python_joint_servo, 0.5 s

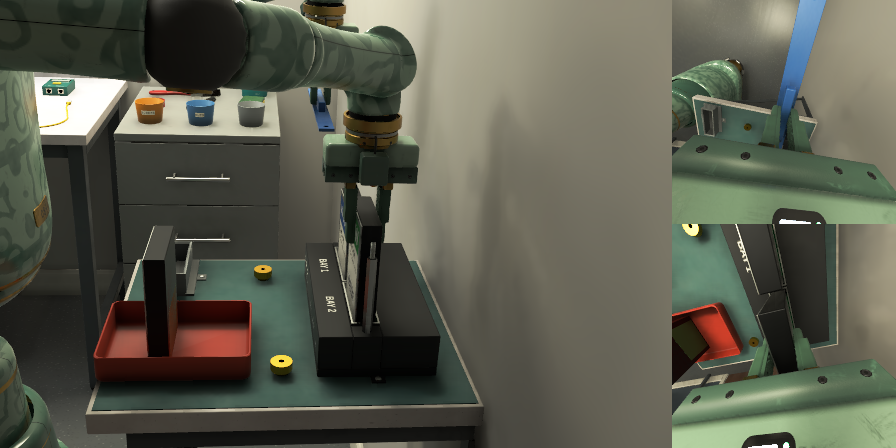R joints 94 10 -103 63 -113 93 -65, 557 -61 981, 0 -1 -100, 100 0 0, 26. L joints 75 46 -56 84 125 -137 -7, 529 325 1061, -1 1 -100, 100 0 -1, 11. Torso joints 380. Base. Camera 417 -915 1356, 11 91 -39, 99 -10 5
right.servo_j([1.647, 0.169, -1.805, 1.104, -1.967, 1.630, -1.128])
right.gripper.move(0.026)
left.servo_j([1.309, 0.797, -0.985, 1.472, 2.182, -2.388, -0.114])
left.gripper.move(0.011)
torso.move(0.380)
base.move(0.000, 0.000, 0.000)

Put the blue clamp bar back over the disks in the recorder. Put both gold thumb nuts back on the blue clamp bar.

right.servo_j([1.587, 0.151, -1.814, 1.066, -1.981, 1.575, -1.116])
right.gripper.move(0.000)
left.servo_j([1.309, 0.798, -0.985, 1.472, 2.183, -2.388, -0.115])
left.gripper.move(0.000)
